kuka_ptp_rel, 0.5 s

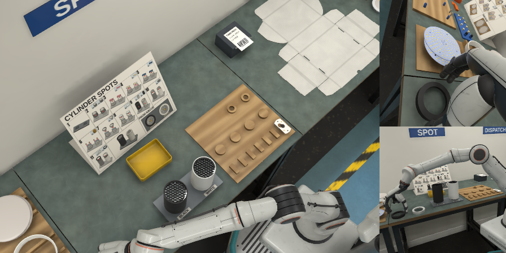R joints -55 35 71 -13 43 -8, 489 648 32, 0 0 -100, 59 80 0, 106, tips 21 3 177, 34 130 178, 9 130 178, -14 57 94, -30 55 85. Torso joints 323. Base. Camera 214 678 1566, 26 -36 -89, -76 -65 4

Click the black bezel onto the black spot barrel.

PTP_REL {A1 0.01, A2 0.55, A3 1.42, A4 0.55, A5 -2.32, A6 0.75}
GRIP(106.3)
